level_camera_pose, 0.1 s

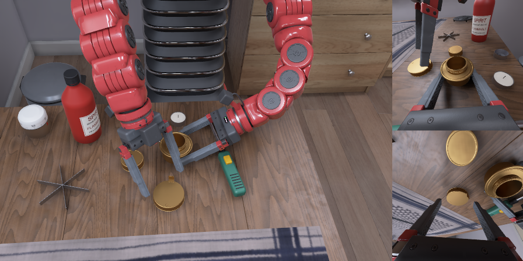R -45 646 421, 32 89 -34, 73 0 68, 80. L -12 681 524, -87 45 -22, -25 0 97, 63. Camera 697, 3 76 65, 100 -4 0
R489661355532589466573500568080 L497670381413545478475500597063

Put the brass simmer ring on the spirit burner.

L497670381413545478475500597054
